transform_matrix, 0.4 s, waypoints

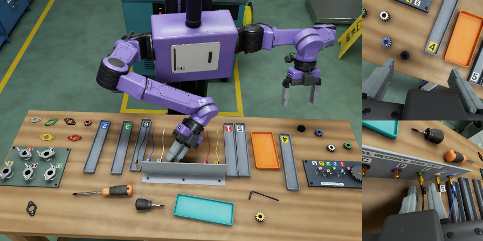R 534 -137 39, 55 -62 -56, -11 -71 69, 20. L 419 331 154, 37 0 -93, 0 -100 0, 94. Base. Camera 1093 -172 950, -62 7 -78, 12 99 0
right matrix: 0.827 -0.108 0.552 0.534 0.322 -0.714 -0.621 -0.137 0.462 0.691 -0.556 0.039; gripper: 0.020
left matrix: 0.927 0.001 0.374 0.419 0.001 -1.000 0.001 0.331 0.374 0.000 -0.927 0.154; gripper: 0.094
base: 0.000 0.000 0.000

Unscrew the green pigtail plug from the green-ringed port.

right matrix: 0.827 -0.108 0.552 0.530 0.322 -0.714 -0.621 -0.136 0.462 0.691 -0.556 0.039; gripper: 0.000
left matrix: 0.928 0.001 0.374 0.419 0.001 -1.000 0.001 0.331 0.374 0.000 -0.928 0.154
base: 0.000 0.000 -0.001
